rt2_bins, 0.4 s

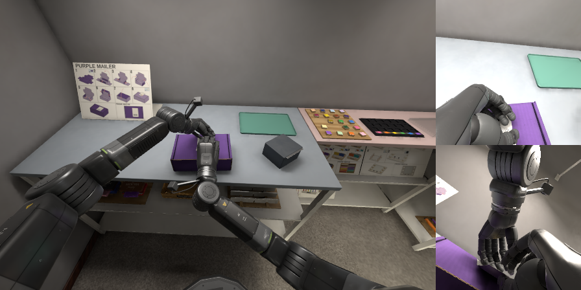R 573 -28 889, 83 -11 -55, 54 -7 84, 15, tips 14 32 124, 21 62 126, 4 61 125, -13 62 121, -28 65 109. L 638 -66 888, -14 -67 -73, -98 -1 20, 13, tips 15 -33 124, 21 -61 126, 4 -61 125, -13 -62 121, -27 -63 109. Base. Head -8 40. Camera 112 -11 1348, 71 -11 -70, -14 -99 1

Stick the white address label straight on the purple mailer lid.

0 128 129 128 128 128 128 215 128 128 128 128 128 128 128 128 128 128 128 128 128 128 128 128 128 128 128 128 128 222 128 128 128 128 128 128 128 128 128 128 128 128 128 128 128 128 128 128 128 128
